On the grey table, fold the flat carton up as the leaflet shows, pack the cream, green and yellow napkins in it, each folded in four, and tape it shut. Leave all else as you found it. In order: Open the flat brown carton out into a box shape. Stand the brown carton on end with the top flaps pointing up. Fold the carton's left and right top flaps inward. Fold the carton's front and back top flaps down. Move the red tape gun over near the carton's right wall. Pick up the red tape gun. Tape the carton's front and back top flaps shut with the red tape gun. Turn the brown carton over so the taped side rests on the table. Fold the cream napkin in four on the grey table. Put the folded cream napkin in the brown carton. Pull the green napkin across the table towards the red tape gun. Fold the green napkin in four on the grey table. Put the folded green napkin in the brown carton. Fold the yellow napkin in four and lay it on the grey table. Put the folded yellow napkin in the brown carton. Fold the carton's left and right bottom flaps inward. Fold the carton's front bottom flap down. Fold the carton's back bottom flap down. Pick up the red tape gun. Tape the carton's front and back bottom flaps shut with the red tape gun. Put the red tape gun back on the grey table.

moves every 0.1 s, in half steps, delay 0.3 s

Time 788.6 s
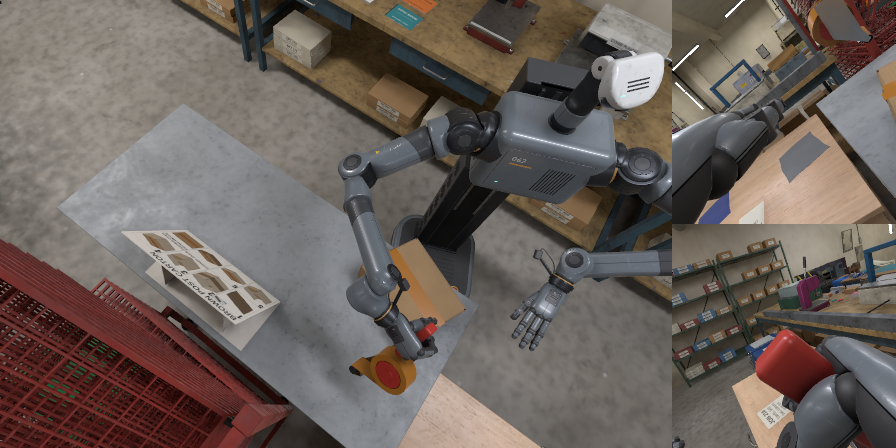C565 R573744287584555498507486401025t517493623i524534575m506533575r488530572e528733401 L652780312480593471552536577028t558397574i533357597m506347602r478359601e750695337

R477548487488504521500
R477548487486504520500
R478550490486504520500e504510501
R478548490486504520500e504508501
R479548488488504521500
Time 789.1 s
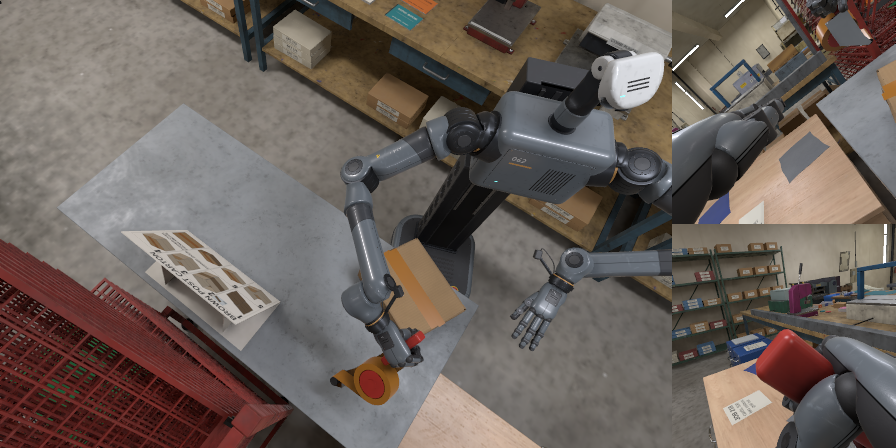C565 R566759283573567489507476403025t517493623i524534575m506533575r488530572e531737401 L652780312480593471552536577028t558397574i533357597m506347602r478359601e750695337

R479550488488504521500
R479550488486504520500
R481550489488504518500
R480550491489504519500
R478552490488504521500
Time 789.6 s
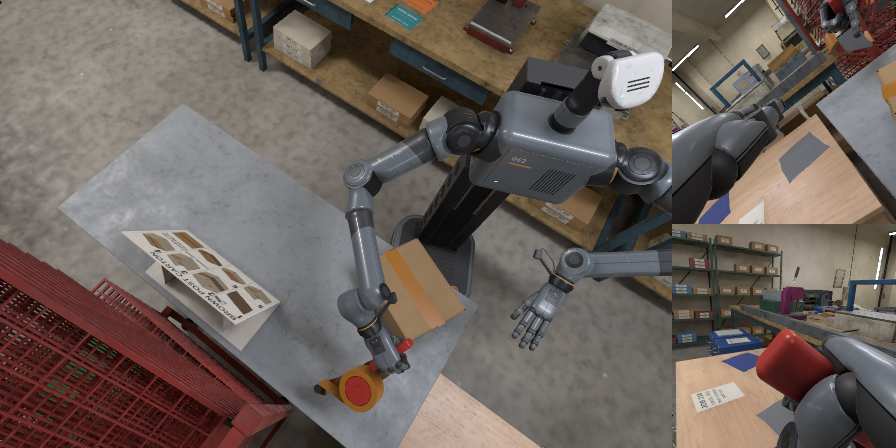C565 R560773279562576479509467406025t517493623i524534575m506533575r488530572e533741400 L652780312480593471552536577028t558397574i533357597m506347602r478359601e750695337

R478552490486504520500
R478552490488504518500
R480550491489504519500
R484542491490504518500 Lr500501500
R487532494491502513500 Lr500497496
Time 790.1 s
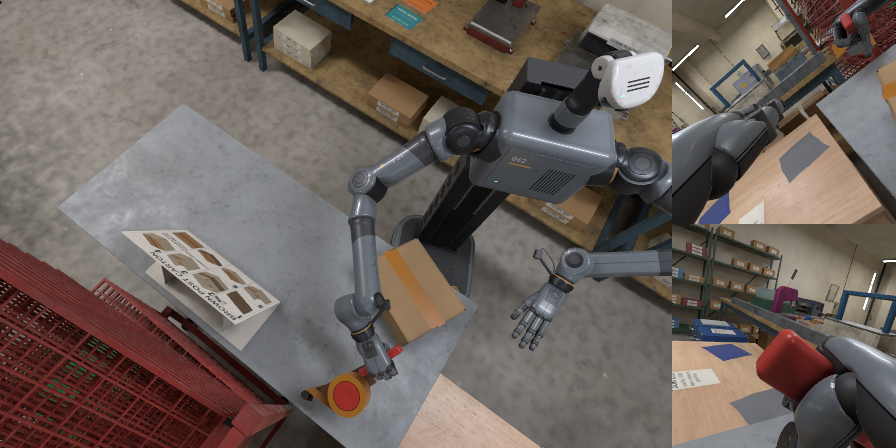C565 R554788275549581469511459410025t517493623i524534575m506533575r488530572e538747398 L652780312480593471552536577028t558397574i533357597m506347602r478359601e750695337

R491522496493502510500
R494514498496502509500
hold
R499500502
R499496502497500505500
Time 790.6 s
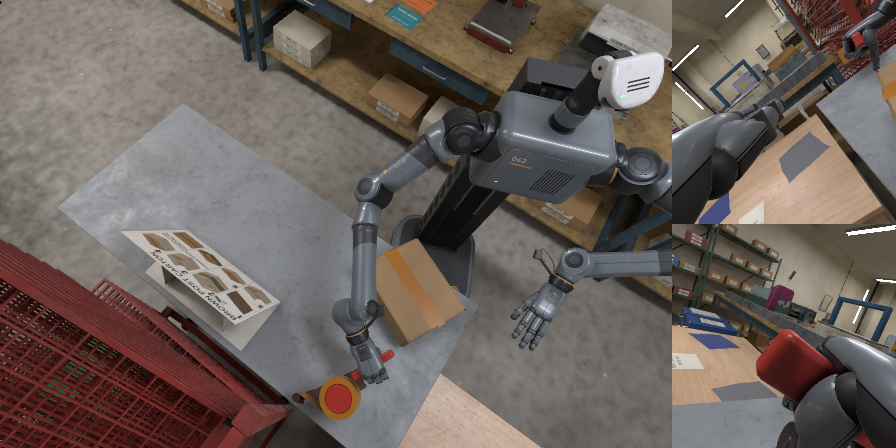C565 R550799273541583463513454412025t517493623i524534575m506533575r488530572e542750396 L652780312480593471552536577028t558397574i533357597m506347602r479359601e750695337

hold
hold
hold
hold
hold
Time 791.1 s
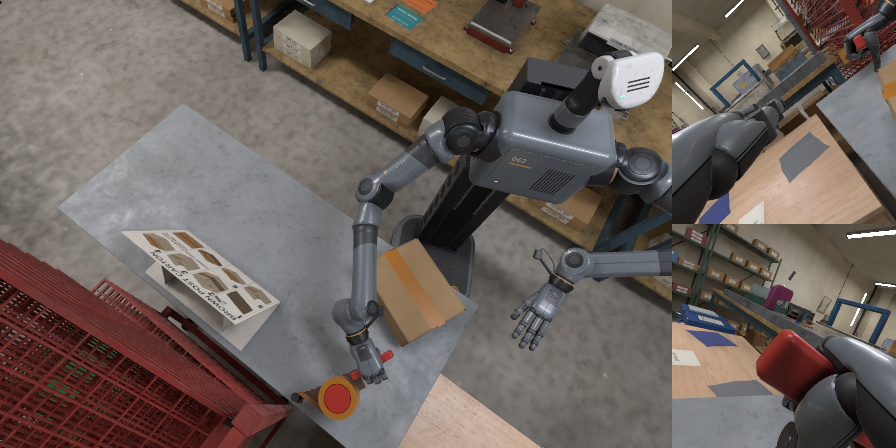C565 R550799273539584462514453413025t517493623i524534575m506533575r488530572e542750397 L652780312480593471552536577028t558397574i533357597m506347602r478359601e750695337

R501496503
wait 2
Lr500501500
R500496500 Lr500497496
R500498500
R499504502501500503500
R496510502
R496514502501500503500
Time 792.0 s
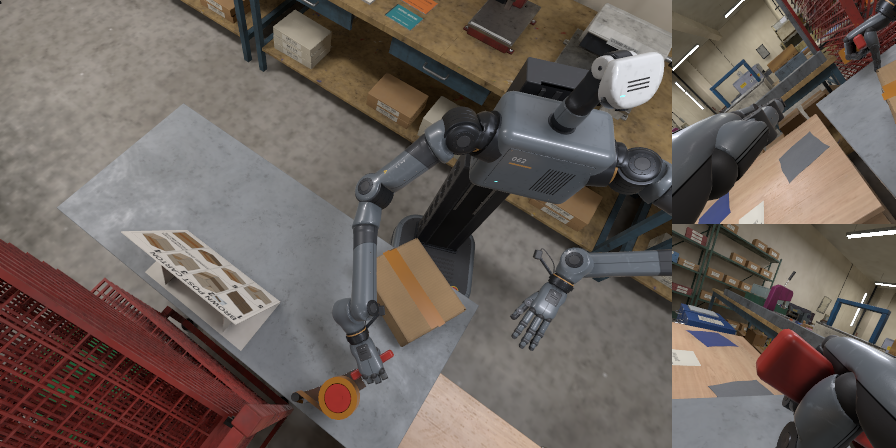C565 R550799273539584462514453413025t517493623i524534575m506533575r488530572e542750397 L652780312480593471552536577028t558397574i533357597m506347602r479360602e750695337

R496514502501500503500
R495516504501500503500
R493514503501500503500
R496512502501498503500
R497508501501498503500
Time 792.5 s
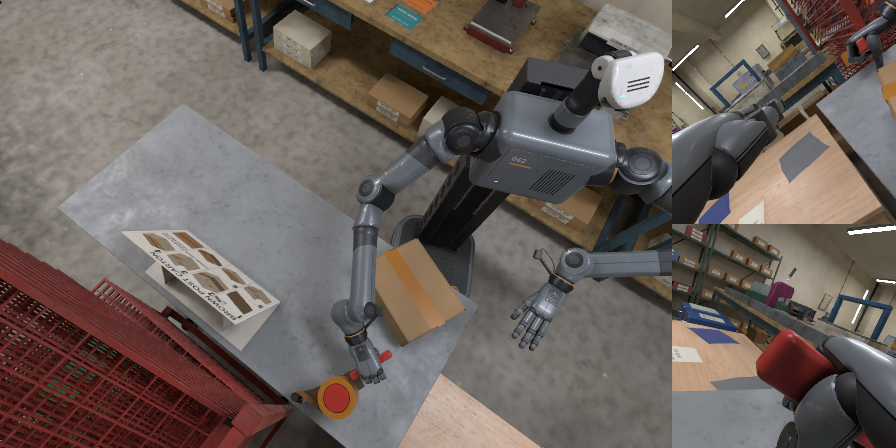C565 R549803273540584463514455412025t517493623i524534575m506533575r488530573e543751396 L652780312480593471552536577028t558397574i533357597m506347602r478359601e750695337

R497506501501500503500
R499502502
hold
hold
R499496502
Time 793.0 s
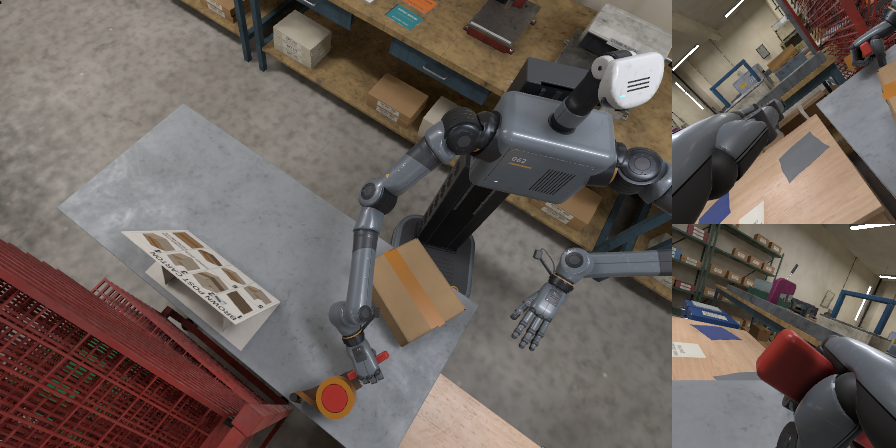C565 R548807274541584465514456411025t517493623i524534575m506533575r488530573e545752394 L652780311480593471552536577028t558397574i533357597m506347602r478359601e750695337

Lr500501500
Rt515486495 Lr500497496
Rt514478491
Rt514478490
Rt514485490
Rt515492492
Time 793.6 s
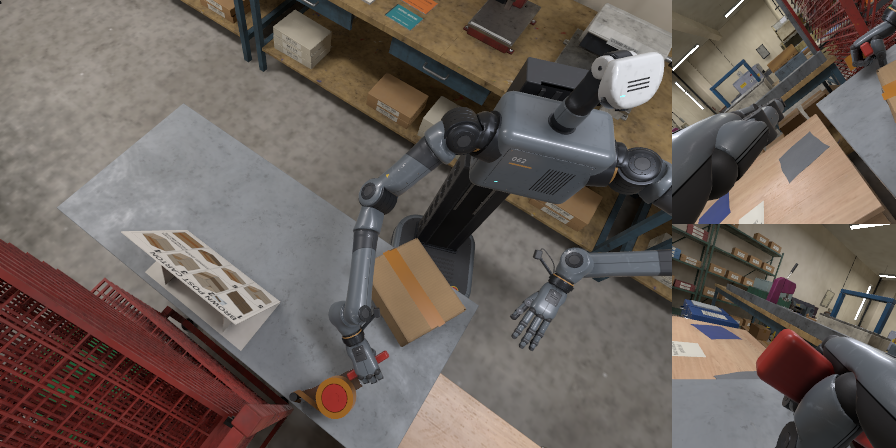C565 R548807274541584465514456411027t520490623i524534575m506533575r488530572e545752394 L652780312480593471552536577028t558397574i533357597m506347602r479361603e750695337

Rt515492491
Rt515496492
Rt514499495
Rt510501497
Rt506501498
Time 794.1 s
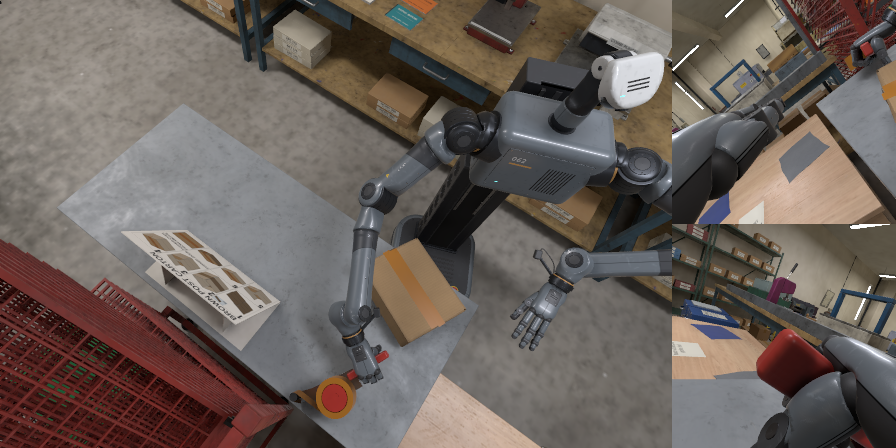C565 R548807274541584465514456411051t548466608i524534575m506533575r488530572e545752394 L652780312480593471552536577028t558397574i533357597m506347602r478359601e750695337

hold
hold
Rt514502493
Rt515502493 Lr500501500
Rt515503493 Lr500497496
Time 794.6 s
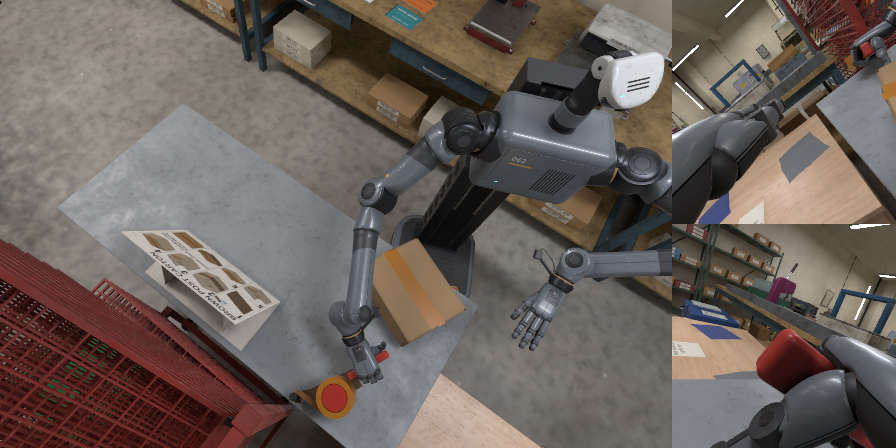C565 R548807274541584465514456411050t560467604i524534575m506533575r488530572e545752394 L652780312480593471552536577028t558397574i533357597m506347602r478359601e750695337

Rt514505493
Rt514505492
Rt513505492
Rt512505491
Rt512504489
